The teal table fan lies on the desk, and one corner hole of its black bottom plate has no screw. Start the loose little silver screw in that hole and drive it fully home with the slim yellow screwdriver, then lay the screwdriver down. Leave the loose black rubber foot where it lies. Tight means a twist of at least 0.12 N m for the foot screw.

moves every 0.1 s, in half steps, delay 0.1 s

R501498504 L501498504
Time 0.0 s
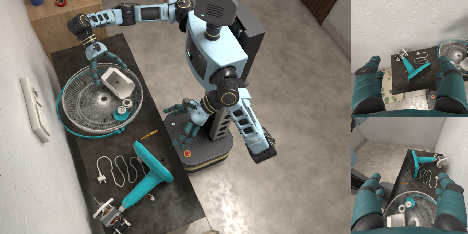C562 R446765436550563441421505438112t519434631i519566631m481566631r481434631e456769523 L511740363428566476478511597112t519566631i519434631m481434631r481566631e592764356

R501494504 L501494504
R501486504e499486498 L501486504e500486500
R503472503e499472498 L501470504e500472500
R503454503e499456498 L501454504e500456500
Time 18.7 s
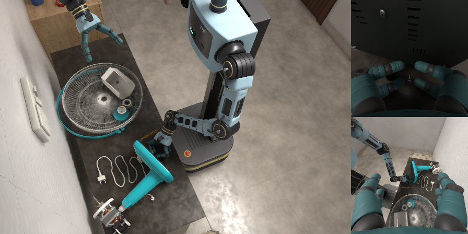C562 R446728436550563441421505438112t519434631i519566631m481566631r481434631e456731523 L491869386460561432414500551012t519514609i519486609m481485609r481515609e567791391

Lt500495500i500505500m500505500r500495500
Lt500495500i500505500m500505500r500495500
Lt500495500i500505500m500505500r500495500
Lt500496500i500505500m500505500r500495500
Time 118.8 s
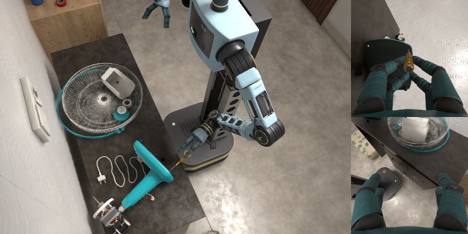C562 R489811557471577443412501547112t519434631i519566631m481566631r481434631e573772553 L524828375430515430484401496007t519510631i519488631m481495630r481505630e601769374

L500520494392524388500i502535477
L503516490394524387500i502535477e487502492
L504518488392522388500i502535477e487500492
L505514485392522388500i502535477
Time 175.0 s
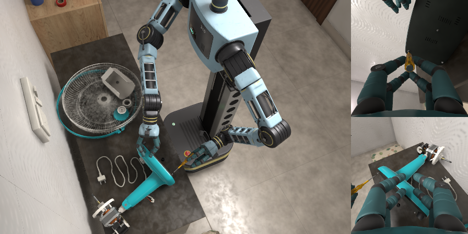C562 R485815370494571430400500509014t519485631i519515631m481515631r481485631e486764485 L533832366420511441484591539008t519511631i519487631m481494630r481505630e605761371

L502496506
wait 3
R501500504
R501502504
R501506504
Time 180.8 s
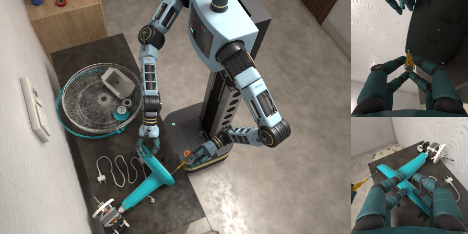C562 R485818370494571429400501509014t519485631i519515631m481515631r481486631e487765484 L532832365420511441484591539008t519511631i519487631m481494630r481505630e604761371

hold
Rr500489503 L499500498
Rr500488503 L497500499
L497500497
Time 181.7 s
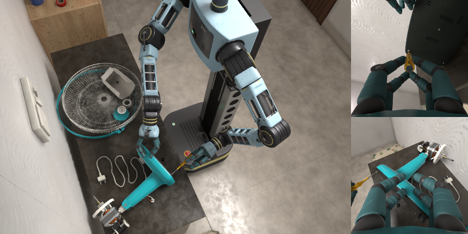C562 R485818370494570429400501509014t519485631i519515631m481515631r481485631e487765484 L532833364420511441483591539007t519511631i519487631m481495630r481505630e604761371

Lt500482491i501528484
Li501528484
Rr500494502 Li501528484
Rr500495501
Rr500497501 Lt500484493i501526487m500521488r500479487
Rr500498501 L497500499t500489495i501518492m500514493r500486492
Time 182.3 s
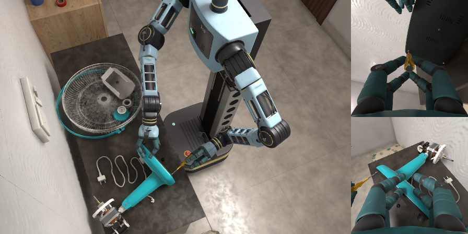C562 R485818370494570429400501509014t519485631i519515631m481515631r481479633e487765484 L532833364420511441484591539008t519511631i519487631m481495630r481505630e604761371

Rr500499500 L497500497i501518492
R501502504r500501500 Li501518492
Lt500486494i501521490m500517491r500483490
Rr500502499 Lt500484493i501525487m500521488r500479488
Rr500503499 Lt500481491i501528484m500524485r500476485
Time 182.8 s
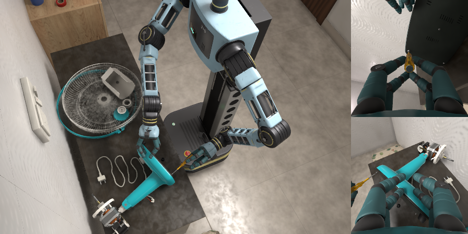C562 R485818370494570429400501509014t519485631i519515631m481515631r481481633e487765484 L532833364420511441483591539008t519511631i519487631m481495630r481505630e604761371

Rr500503499 Lt500479489i501531481m500527482r500473482
Rr500504499 Lt500477488i501534479m500529480r500470479
Rr500504499 Lt500476487i501535477m500530478r500469477
R499504503r500504499 Li501535477
R499506503r500504499 Li501535477
Li501535477
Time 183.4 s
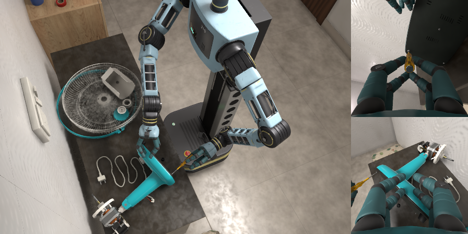C562 R485818370494570429400501509014t519485631i519515631m481515631r481484631e487765484 L532833364420511441483591539007t519511631i519488631m481495630r481505630e604761371

Rr500503499 L496500499i501535477
Li501535477
R499506503 Li501535477
Li501535477
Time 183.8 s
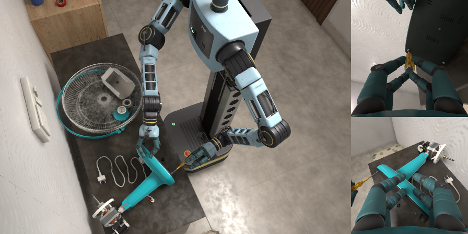C562 R485818370495570429400501509014t519485631i519515631m481515631r481486630e487765484 L532833364420511441483591539007t518511631i519488631m481495630r481505630e604761371

Li501535477
Rr500500501 Li501535477
Li501535477
Rr500499501 Li501535477
Li501535477
R498506501r500498501 L494498500i501535477
L492496501i502535477
R498508501r500497501 L491494499i502535477
L493496498i502535477
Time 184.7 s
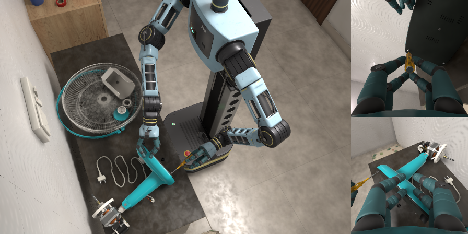C562 R485818370495570429400501509014t519485631i519515631m481515631r481487630e487765484 L531832365420511441483591539007t518511631i519488631m481495630r481505630e604761370

Rr500497502 Li502535477
Rr500496502 Lt500477487i502535477
Li502535477
Rr500495502 Li502535477
L495500498494500496500i502535477
Rr500494503 L494496496481502483500i502535477
L495490493464506466500i502535477
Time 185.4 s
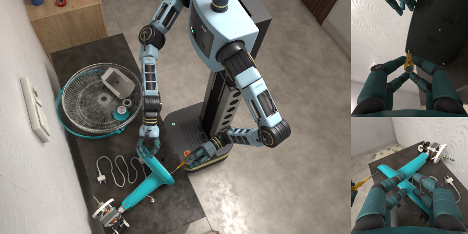C562 R485818370495570429400501509014t519485631i519515631m481515631r481487630e487765484 L531832365420511441484591538007t518510630i519488631m481495630r481505630e604761370

L495484491442512444500i502535477
Rr500493503 L495482493426514429500i502535477
R498508501 L492480494413516418500i502535477r500470478
L490480497410516415500i502535477
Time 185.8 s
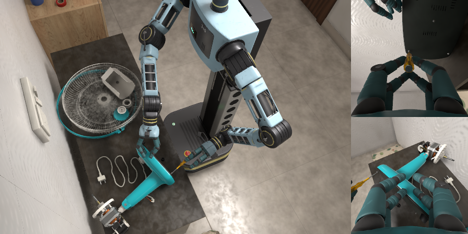C562 R485818370495570429400501509014t519485631i519515631m481515631r481487631e487765484 L531830364420514442508599513007t519510630i519488631m481495630r481505630e604757368

R498506501r500492502 L487478498409518414500i502535477
L485478501409518414500i502535477
Rr500492502 L482480504409518414500i502535477
L481484507408518414500i502535477
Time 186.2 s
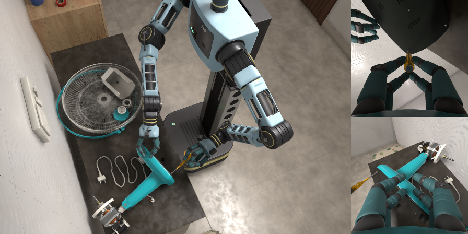C562 R485818370495570429400501509014t519485631i519515631m481515631r481486631e487765484 L530827364423522440554573458007t519510630i519488631m481495630r481505630e602752365

Rr500492503 L480488509408518414500t499477488i502535477
L479492512408518414500i502535477
R500508500 L479496512408518414500i502535477
Rr500492502 L479500514408518416500i502535477
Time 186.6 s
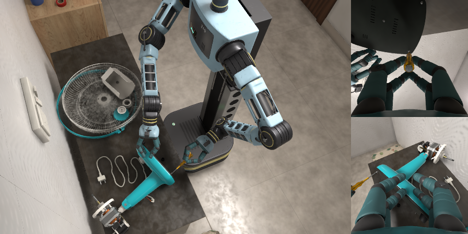C562 R485818370494570429400501509014t519485631i519515631m481515631r481486631e487765484 L528825366428525436569513428007t519510630i519488631m481495630r481505630e602754365

R500508500 L481504513408518416500i502535477
Rr500491502 L481508513408518416500i502535477
L481510513408518414500i503535477e488548521
Rr500491503 L483514511408518414500i503535477e486546520
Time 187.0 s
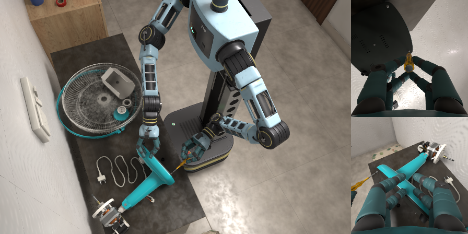C562 R485818370495570429400501509014t519485631i519515631m481515631r481486631e487765484 L526825369432523430552448432007t519510630i519488631m481495630r481505630e601761369

L484516510408518414500i503535477e484544521
L488518507408518414500i503535477
Rr500491503 L491520505408518414500i503535477
L494522502408518414500i503535477
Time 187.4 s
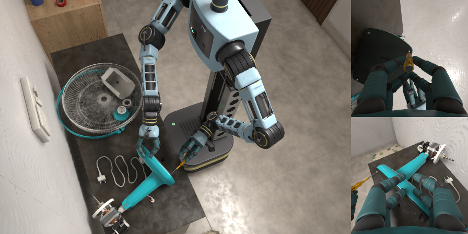C562 R485818370494570429400501509014t519485631i519515631m481515631r481485631e487765484 L524828371435517426511406469007t519510630i519488631m481495630r481505630e599768372

L496524499408518416500i503535477
L499522496410518415500i503535477
L502520493409520414500i503535477
R501506502 L505518490409520414500i503535477
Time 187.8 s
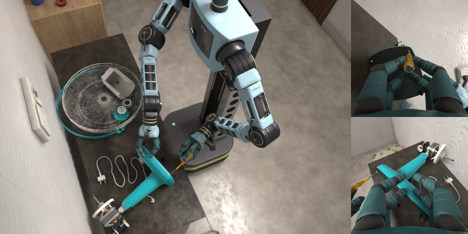C562 R485818370495570429400501509014t519485631i519515631m481515631r481485631e487765484 L525831371433509426466408519007t519510630i519488631m481495630r481505630e598771374

L508518487409520414500i503535477
Rr500491503 L507516485408518414500i503535477
L509512484408518414500i503535477
L508508482408518414500i503535477
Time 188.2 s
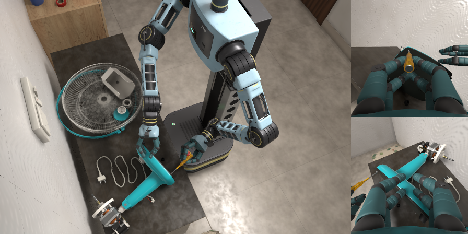C562 R485818370494570429400501509014t519485631i519515631m481515631r481485631e487765484 L526834370429504430436453562007t519510630i519488631m481495630r481505630e597772374

L510504480409518414500i503535477
L510500480415518418500i503535477e496474476
L507498483428514430500i503535477e496474476
L503496486445512447500i503535477
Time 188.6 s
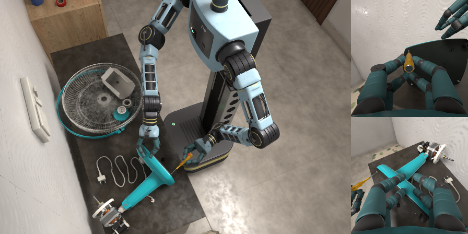C562 R485818370494570429400501509014t519485631i519515631m481515631r481485631e487765484 L528835367424503435437519575007t519510630i519488631m481495630r481505630e597768371

L499498490467506467500i503535477
Li503535477
Li504535477
Li504535477
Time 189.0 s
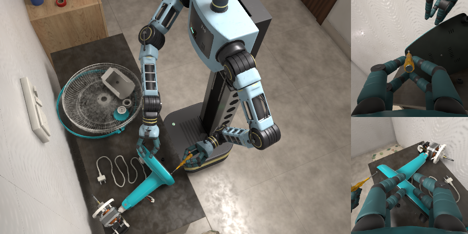C562 R485818370494570429400501509014t519485631i519515631m481515631r481485631e487765484 L529834367422505437445543571007t519510630i519488631m481495630r481505630e597767370

Li504535477
L494500496500500500500i504535477
L496500499509498507500i504535477
L497500503519496517500i504535477
L501498508521496518500i504535477
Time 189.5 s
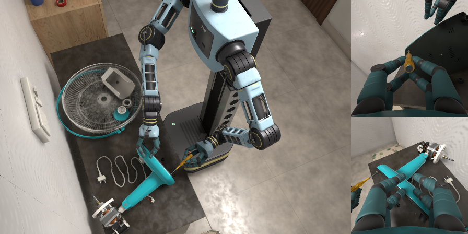C562 R485818370494570429400501509014t519485631i519515631m481515631r481485631e487765484 L529834367422505437444543571007t519510630i519488631m481495630r481505630e597767370

L507498512515498514500i504535477
Rr500491502 L507498514518496515500i504535477
L504500516526494525500t499481491i504530482m500525484r500474483
R501506502 L497500514545490543500t500487495i505522489m500517491r500483490
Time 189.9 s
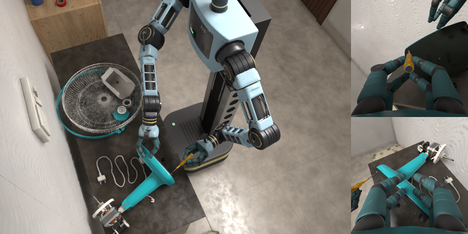C562 R485818370495570429400501509014t519485631i519515631m481515631r481484631e487765484 L530834368423505436439528574007t518510631i519488631m481495630r481505630e597768371

L492498513564488560500t500490496i505519491m500514493r500486492
L490496512577486572500t500487495i505522490m500517491r500483491
L488494515583484578500t500484493i505525487m500521488r500479488
L486490515586482580500t500481491i504528484m500524485r500476485
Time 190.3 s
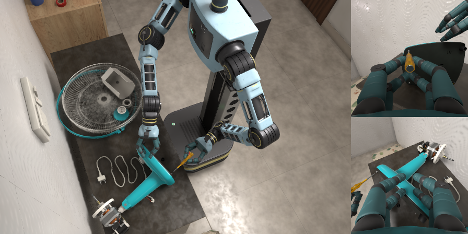C562 R485818370495570429400501509014t519485631i519515631m481515631r481484631e487765484 L529834370427504432433480571008t518511631i519488631m481495630r481505630e598770373

Rr500493502 L488486513587482582500t500479490i504531481m500527483r500473482
L489484510587482582500t500478488i504534478m500529480r500470479
L491484510585482582500t500477487i504535476m500530478r500469477
L494482506584484580500i504535476
